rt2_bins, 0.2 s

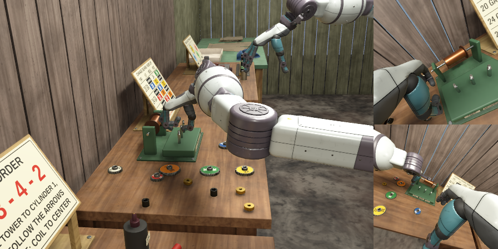R 618 -315 1170, 0 0 -100, 100 0 0, 119, tips 21 -14 152, 30 130 154, 6 130 155. L 911 -121 964, 5 1 -100, -97 -22 -5, 15, tips 24 -33 133, 26 -83 135, 9 -54 92. Camera 427 1154 1483, 31 -89 -34, -95 -32 -4

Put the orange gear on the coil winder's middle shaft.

0 128 128 128 128 128 128 0 128 128 128 128 128 128 128 128 128 127 162 112 128 127 133 215 128 128 128 128 128 128 128 128 128
